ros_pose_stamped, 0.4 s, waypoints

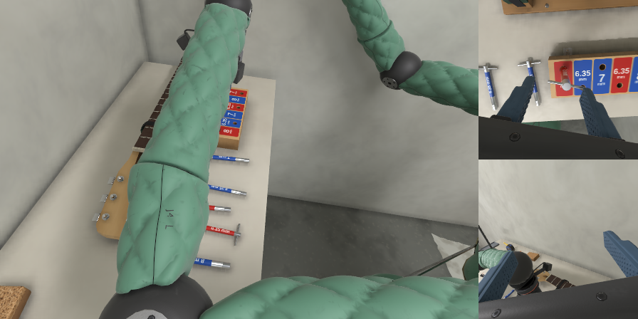R 880 209 459, 6 100 -7, 100 -6 -1, 110. L 758 366 138, 6 4 -100, 48 -88 0, 58. Camera 323 673 527, 50 -45 -74, -61 -79 8
right_pose: {position: {x: 0.8800, y: 0.2093, z: 0.4593}, orientation: {x: -0.535, y: -0.500, z: -0.492, w: 0.471}}
right_gripper: {position: 0.1100}
left_pose: {position: {x: 0.7579, y: 0.3657, z: 0.1376}, orientation: {x: -0.969, y: -0.245, z: -0.034, w: 0.011}}
left_gripper: {position: 0.0583}

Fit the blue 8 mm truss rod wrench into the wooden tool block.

right_pose: {position: {x: 0.8793, y: 0.2090, z: 0.4598}, orientation: {x: -0.534, y: -0.500, z: -0.493, w: 0.471}}
left_pose: {position: {x: 0.6390, y: 0.4703, z: 0.1156}, orientation: {x: -0.940, y: -0.306, z: -0.142, w: 0.056}}
